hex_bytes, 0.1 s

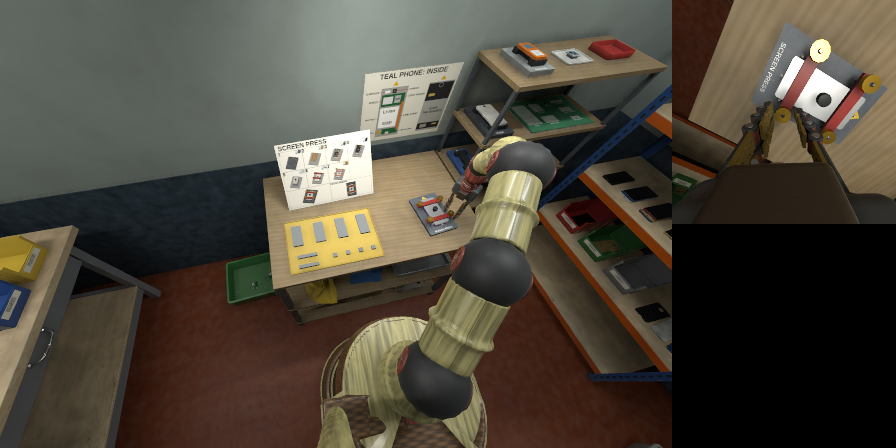R 512 902 639, 0 100 0, -76 0 65, 34. Base. Camera 967, 0 85 53, 100 0 0

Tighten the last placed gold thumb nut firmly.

801800806800800800DEE800800800
